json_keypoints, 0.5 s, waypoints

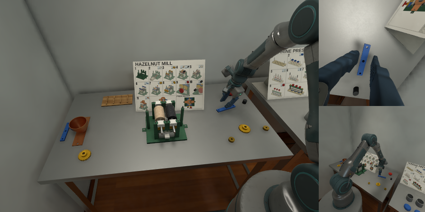R 631 -33 72, 21 10 -97, 95 23 23, 34. Base. Camera -75 416 713, 74 -7 -67, -11 -99 -2
{"arm": {"points": [605.5, -44.7, 188.6, 605.2, -38.8, 65.7, 656.2, -26.3, 78.0]}, "base": [0.0, 0.0, 0.000]}

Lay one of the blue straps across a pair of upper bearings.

{"arm": {"points": [614.7, -69.5, 174.8, 617.5, -66.9, 51.8, 668.0, -53.5, 65.1]}, "base": [0.0, -0.2, 0.000]}
